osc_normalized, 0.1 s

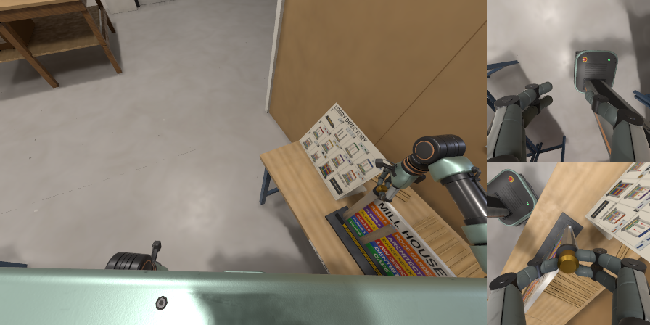R 422 -471 330, 0 0 -100, 89 -46 0, 20, tips 0 -21 130, 12 17 131, -12 15 130. L 152 251 241, 0 3 -100, -4 -100 -3, 49, tips 0 34 146, 12 -32 146, -12 -32 146. Base. Camera 122 0 943, 55 1 -83, 2 -100 0

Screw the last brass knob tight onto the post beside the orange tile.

[-0.001, 0.002, 0.000, 0.000, 0.001, -0.328, 0.93, 0.000, 0.000, 0.000, 0.000, 0.000, 0.000, 0.000, 0.000, 0.000, 0.000, 0.000, 0.000, 0.000, 0.000, 0.000, 0.21, 0.000, 0.000, 0.000, 0.000, 0.000, 0.000, 0.000, 0.000, 0.000, 0.000, 0.000, 0.000]
